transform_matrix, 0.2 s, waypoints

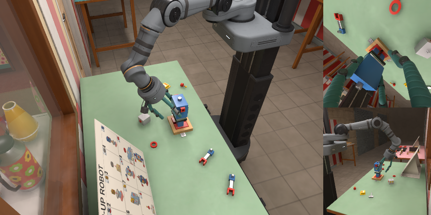R 469 249 109, -49 0 -87, 87 -1 -49, 89. Base. Camera 698 963 881, -18 -69 -71, -96 28 -3
matrix: 0.009 0.870 -0.492 0.469 1.000 -0.012 -0.003 0.249 -0.009 -0.492 -0.870 0.109; gripper: 0.089
base: 0.000 0.000 0.000

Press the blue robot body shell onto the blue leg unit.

matrix: 0.009 0.869 -0.494 0.469 1.000 -0.012 -0.003 0.249 -0.009 -0.494 -0.869 0.109; gripper: 0.050
